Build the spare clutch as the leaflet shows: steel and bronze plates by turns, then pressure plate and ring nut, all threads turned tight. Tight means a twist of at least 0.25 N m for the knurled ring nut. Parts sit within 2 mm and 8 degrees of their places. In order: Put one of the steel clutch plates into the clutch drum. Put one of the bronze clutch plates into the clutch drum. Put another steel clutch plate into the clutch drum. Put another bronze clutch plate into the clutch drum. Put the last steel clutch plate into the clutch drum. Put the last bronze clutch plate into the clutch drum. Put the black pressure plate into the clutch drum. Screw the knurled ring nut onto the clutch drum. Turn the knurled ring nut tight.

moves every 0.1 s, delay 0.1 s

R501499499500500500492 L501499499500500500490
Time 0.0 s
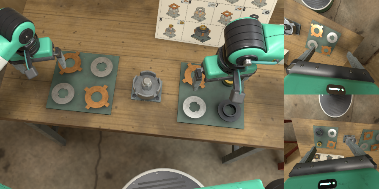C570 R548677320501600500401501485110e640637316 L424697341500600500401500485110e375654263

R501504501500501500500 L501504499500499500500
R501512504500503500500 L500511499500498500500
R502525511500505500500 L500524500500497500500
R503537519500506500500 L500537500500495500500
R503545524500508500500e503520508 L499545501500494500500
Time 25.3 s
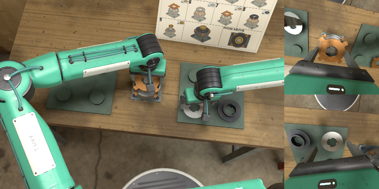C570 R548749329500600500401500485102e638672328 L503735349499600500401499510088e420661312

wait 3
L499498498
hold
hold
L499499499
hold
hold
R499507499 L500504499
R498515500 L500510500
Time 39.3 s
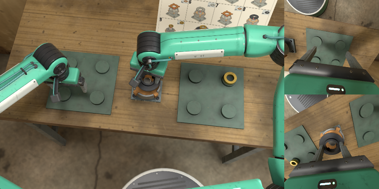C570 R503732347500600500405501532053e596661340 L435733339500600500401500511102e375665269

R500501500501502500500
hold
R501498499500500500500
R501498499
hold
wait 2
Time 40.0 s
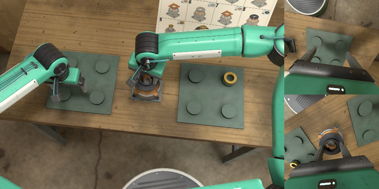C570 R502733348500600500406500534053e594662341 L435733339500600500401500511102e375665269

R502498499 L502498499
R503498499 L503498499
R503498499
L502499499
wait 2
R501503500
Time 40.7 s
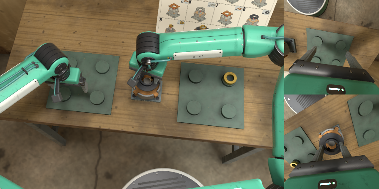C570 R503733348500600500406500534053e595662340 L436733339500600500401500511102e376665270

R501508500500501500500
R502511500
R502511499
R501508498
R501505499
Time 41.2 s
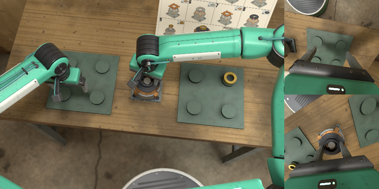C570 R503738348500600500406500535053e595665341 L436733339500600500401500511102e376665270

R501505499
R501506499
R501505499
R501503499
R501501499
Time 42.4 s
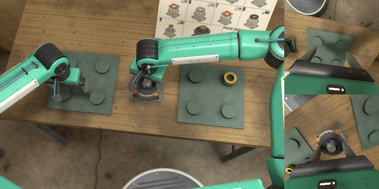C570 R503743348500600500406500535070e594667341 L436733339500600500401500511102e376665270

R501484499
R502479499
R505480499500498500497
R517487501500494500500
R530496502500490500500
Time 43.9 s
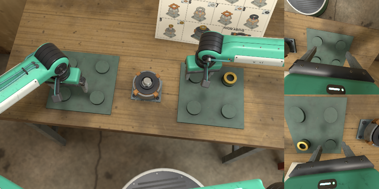C570 R551742354500600500401500488067e639668327 L436733339500600500401500511102e376665270

R550511503500488500500
R549510504500487499500e530506475
R545509503500487499500e525504477
R537507503501488500500e520504480
R525504502500492500500
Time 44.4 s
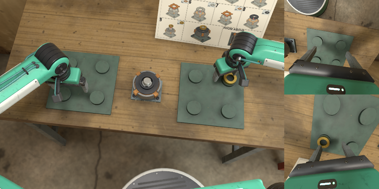C570 R577748357500600500406500465067e657672314 L436733339500600500401500511102e376665270

R513501501500495499500
R504500500
hold
hold
hold
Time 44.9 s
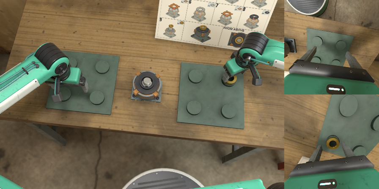C570 R584750358501600500410501457067e661673310 L436733339500600500401500511102e376665270

hold
hold
R499499499
hold
R499499499
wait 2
R498505500
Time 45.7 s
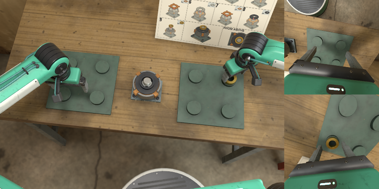C570 R583749358501600500410501457067e661673310 L436733339500600500401500511102e376665270

R496511501500500501500
R497515500
R499514499
R500510499
R500506499
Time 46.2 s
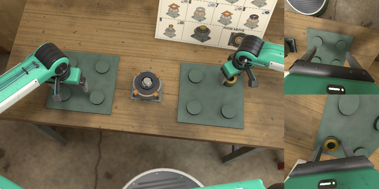C570 R582755359500600500410500457067e660675311 L436733339500600500401500511102e376665270

hold
hold
R501499499500500500472
hold
hold
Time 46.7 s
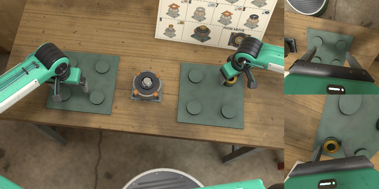C570 R582757359500600500410500457057e660676312 L436733339500600500401500511102e376665270

hold
R500498499
R499494499
R497488499501499500500
R486479498501495500500
R474472496500491500500
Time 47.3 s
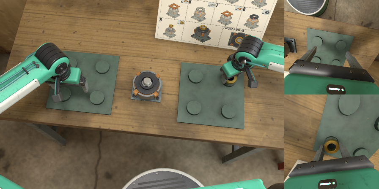C570 R582755359500600500410500457049e660675311 L436733339500600500401500511102e376665270

R462469495500489499500e477484521
R454468495500488500500e470482525
R451469494500488500500
R451472494500488500500
R452477494500488500500
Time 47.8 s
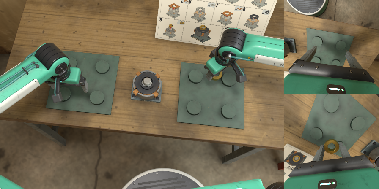C570 R562740356500600500420501440049e648667321 L436733339500600500401500511102e376665270

R452482494500488501500
R451489493500488501500e459493522
R451494493500487501500e456494521
R452497494500487500500
R453498494500488500500
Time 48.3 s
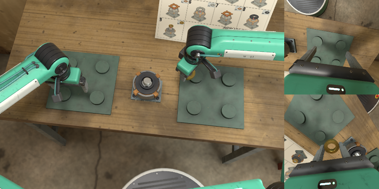C570 R536732352500600500436500423049e626662333 L436733339500600500401500511102e376665270

R452499494500488501500
R453499494500488501500
R457500494500488501500e458500509
R463502494500488501500e463502507
R475503496501489500500
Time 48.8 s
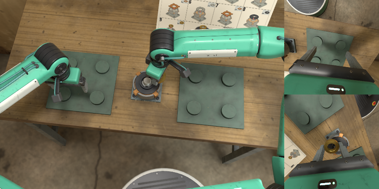C570 R510732349500600499455500411049e603663340 L436733339500600500401500511102e376665270

R487505497501491500500
R495504498500495501500
R499501499500498501500
R501499500
hold
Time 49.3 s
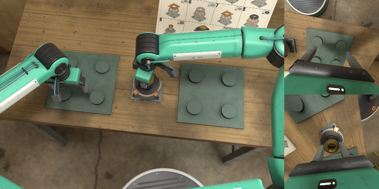C570 R502734348500600500468500405049e595665341 L436733339500600500401500511102e376665270

hold
hold
R502499499
R503499499
hold
hold
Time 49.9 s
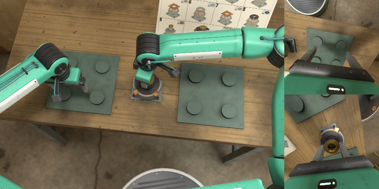C570 R503735348500600500468500405049e595665341 L436733339500600500401500511102e376665270

hold
R501502499
R501505499
R501505499
R501503499
R501502499
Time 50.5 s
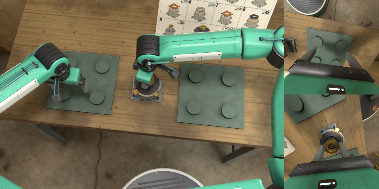C570 R503736348500600500468500405049e595666341 L436733339500600500401500511102e376665270

R501502499
R501502499
R501502499
R501502499
R501501499
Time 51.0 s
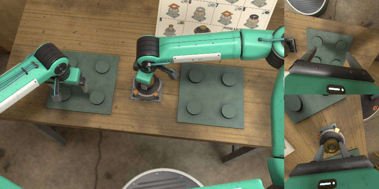C570 R503738348500600500468500405049e595667341 L436733339500600500401500511102e376665270

hold
hold
R502500499500523500500
R502500499500546499500
R501500499500556499500e497493499
R501500499500557500500
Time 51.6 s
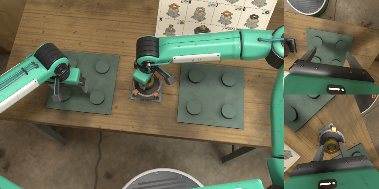C570 R503739348500600500439500421049e595667341 L435733339500600500401500511102e376665270

R501500499500556500500
R501500499500556500500e498493499
R501500499500556500500
R501500499500556500500
R501500499499556500500
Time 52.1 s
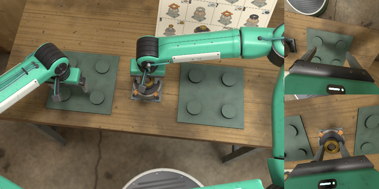C570 R503739348500600500401500513049e594662341 L436733339500600500401500511102e376665270

R501500499499556500500e495493499
R501500499500556499500
R500500499500557499500
R500500499500557500500
R500500499499556500500e495490498
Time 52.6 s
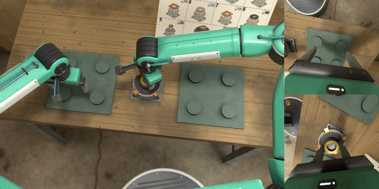C570 R503739348501600500462500592049e592658340 L436733339500600500401500511102e376665270

R500500499499556500500
R500500499500556500500
R500500499500556500500
R500500499500556500500
R500500499500556500500e493489497
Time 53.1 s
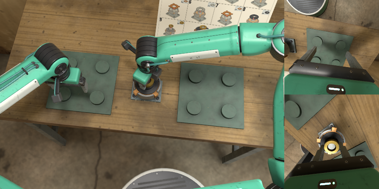C570 R503739348500600500561500579049e590652338 L436733339500600500401500511102e376665270

R500500498500556500500
R500500498500556500500
R500500498500556500500e490486495
R500500498500556500500
R500500498500556500500
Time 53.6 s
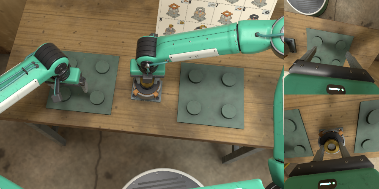C570 R503739348500600500599500488049e587645336 L436733339500600500401500511102e376665270

R500500498499556500500
R500500498499554500500
R500499498499542500500
R500500498499528500510
R500500498499514500500
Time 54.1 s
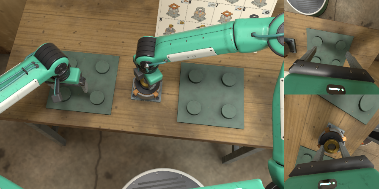C570 R503739348500600500551501414049e583637333 L436733339500600500401500511102e376665270

hold
hold
hold
hold
hold
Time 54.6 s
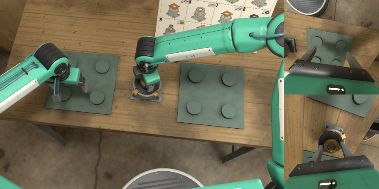C570 R503739348500600500535500406059e582637332 L435733339500600500401500511102e376665270

R501499499501477500500e501506503
R501499499501454500500
R501499499500445500500
R502499500500445500500
R502499500500445501500
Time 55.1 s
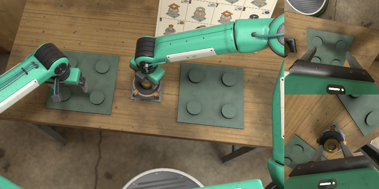C570 R503739348501600500584499446059e585641334 L436733339500600500401500511102e376665270

R501499499500444501500
R501500499501444500500
R501500499501444500500e504513504
R501499499500444501500
R501499499500445501500
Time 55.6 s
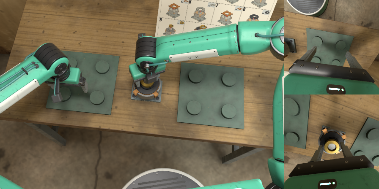C570 R503739348501600500589499545059e589649337 L436733339500600500401500511102e376665270

R502499500500445501500
R501499499500445500500e502510503
R501499499501444500500
R501499499501444501500
R501500499500444501500
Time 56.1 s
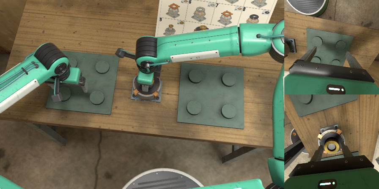C570 R503739348500600500507500600059e591655339 L435733339500600500401500511102e376665270

R502499500500445500500
R501499499500445500500e500509502
R501499499500444500500
R501499499500444500500
R501499499500444501500
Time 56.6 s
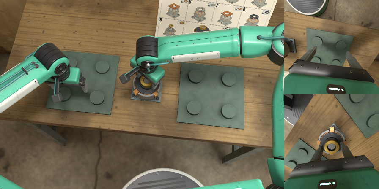C570 R503739348500600500418500557059e593661340 L436733339500600500401500511102e376665270

R501499499500444501500e502506501
R501499499501444500500
R501500499501444500500
R501500499500444500500
R502499500500445500500
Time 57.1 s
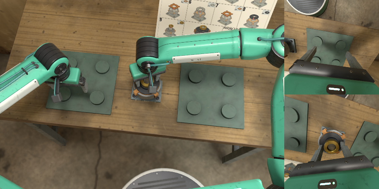C570 R503739348500600500405500467059e594664341 L436733339500600500401500511102e376665270

R501499500500448500500
R501499499500467500500
hold
hold
R501499499500500500480
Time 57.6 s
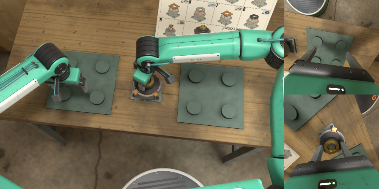C570 R503739348500600500449500414059e595668341 L436733339500600500401500511102e376665270

hold
hold
hold
R501499499500504500500
R501499499500524500500e497496500
R501499499500544500500
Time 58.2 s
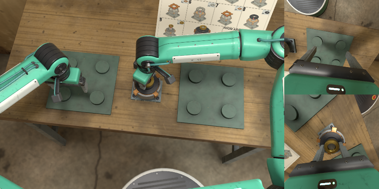C570 R503739348500600500448500415049e595668341 L436733339500600500401500511102e376665270

R501500499500554500500
R501500499500556500500e497494499
R501499499500556500500
R501499499500556500500
R501499499500557500500e496493499
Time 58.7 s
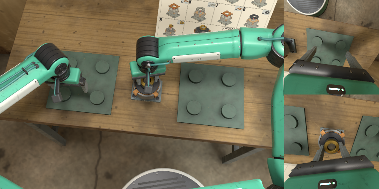C570 R503739348500600500400500492049e594664341 L436733339500600500401500511102e376665270

R501499499500556500500
R501499499500556500500
R501499499499556500500e495493499
R501499499499556500500
R501499499499556499500
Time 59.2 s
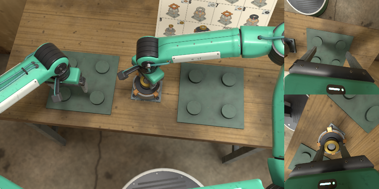C570 R503739348500600500443500582049e593659340 L436733339500600500401500511102e376665270

R501499499499557499500
R500499499499556500500e494490498
R500499499500556500500
R500499499500556500500
R500499498500556500500
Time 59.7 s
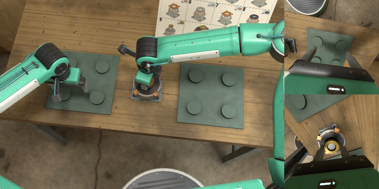C570 R503739348500600500543500590049e591654339 L436733339500600500401500511102e376665270

R500499498499556500500e494489497
R500499498499556500500
R500499498500556500500
R500499498500556500500
R500499498500556500500e491487495
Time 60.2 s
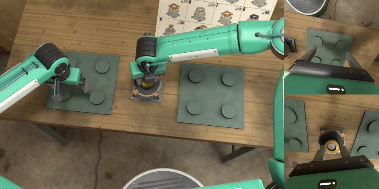C570 R503739348500600500600500509049e588647337 L436733339500600500401500511102e376665270

R500499498500557500500
R500499498500557500500
R500499498499556500500e487485493
R499499498499553500500
R499499498499542500500
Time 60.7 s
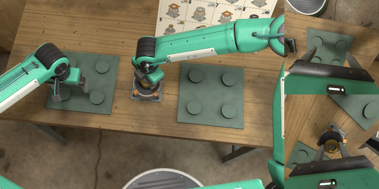C570 R503739348500600500565500424049e584639333 L436733339500600500401500511102e376665270

R499499497499528500510
R499499497499513500500
R500499498500504500500
hold
hold
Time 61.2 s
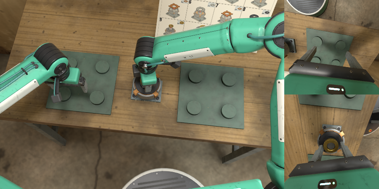C570 R502739348500600500515500401059e580635331 L435733339500600500401500511102e376665270

hold
hold
hold
R501499499500478500500
R502499500500456500500
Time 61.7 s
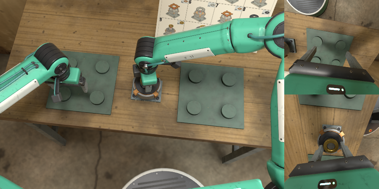C570 R503739348500600500519500402059e580635331 L436733339500600500401500511102e376665270

R502500500500447500500
R501500500500447501500
R501499499500446501500
R502499499501446500500
R501499499501446500500
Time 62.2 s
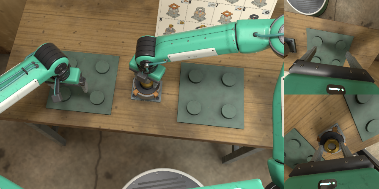C570 R503739348500600500592500461059e586643335 L436733339500600500401500511102e376665270

R501499499500447501500
R501500499500447501500e505514505
R502500499501447500500
R501499499501447500500
R501499500500447501500
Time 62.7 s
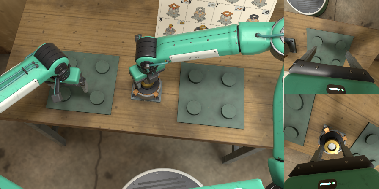C570 R503739348501600500583499556059e589650338 L436733339500600500401500511102e376665270

R502499500500447501500
R502499500500446500500e502511503
R501500499500446500500
R500499499500446500500
R501499499500447500500
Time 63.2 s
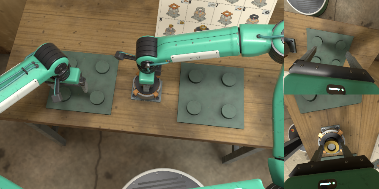C570 R503739348500600500497500600059e592657340 L436733339500600500401500511102e376665270

R501499499500447501500e501510502
R502500499500447501500
R501499499500447501500
R501499499500447500500
R501499499501446500500e500506501
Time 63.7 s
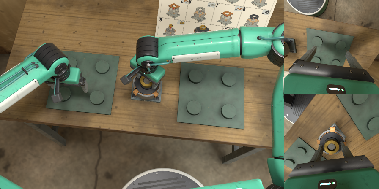C570 R503739348500600500421500561059e594662341 L436733339500600500401500511102e376665270

R501500499501446501500
R501499499500447500500
R501499499500447500500
R501499500500447500500e500506501
R502500499500447500500
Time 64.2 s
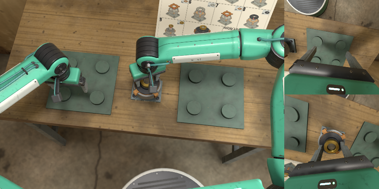C570 R503739348500600500410500457059e594666341 L436733339500600500401500511102e376665270

R501500499500450500500
R501499499500468500500
hold
hold
R501499499500500500481
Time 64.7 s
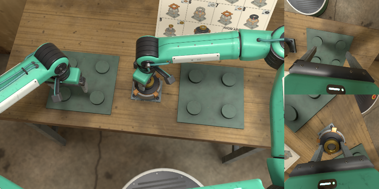C570 R503739348501600500448500415059e595668341 L436733339500600500401500511102e376665270

hold
hold
hold
R501499499501504501500
R501499499501523500500
R501499499500544500500e498493499
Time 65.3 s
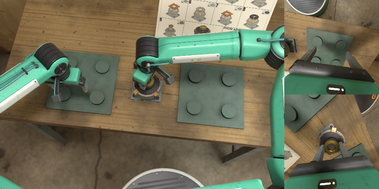C570 R503739348500600500446500416049e595668341 L436733339500600500401500511102e376665270

R501500499500554500500
R501500499500556500500
R501499499500556500500
R501499499500556500500e498493499
R501499499500556500500
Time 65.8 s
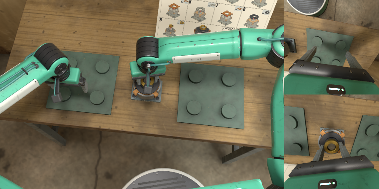C570 R503739348500600500400500493049e594665341 L436733339500600500401500511102e376665270

R501499499500557500500
R501499499499556500500e496493499
R501499499499556500500
R501499499500556500500
R501499499500556499500
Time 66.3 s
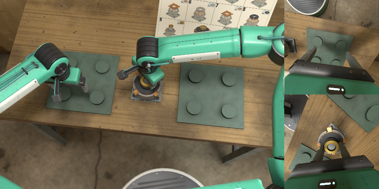C570 R503739348500600500436500576049e593660340 L436733339500600500401500511102e376665270

R501499499499556499500e493492499
R501499499499557500500
R500499499500557500500
R500499499500556500500e494489497
R500499498500556500500
